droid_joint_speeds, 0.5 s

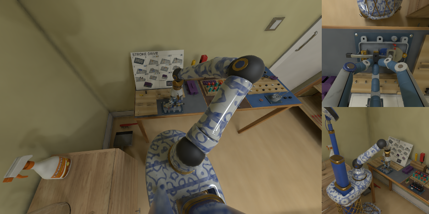R joints 59 47 60 117 -54 53 -20, 450 -92 55, -3 -1 -100, 61 79 -3, 7, tips 0 -13 147, 13 9 146, -4 3 145. Torso joints 527. Base. Head -14 57. Camera 8 134 727, 52 -13 -84, -25 -97 0

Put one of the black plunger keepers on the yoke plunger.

[-0.01, 0.01, -0.02, 0.00, -0.02, -0.02, 0.01, 1.00, 0.000, 0.000, 0.000, 0.000, 0.000, 0.000, 0.000, 0.000, 0.000, 0.000, 0.000, 0.000, 0.000, 0.00, 0.00]
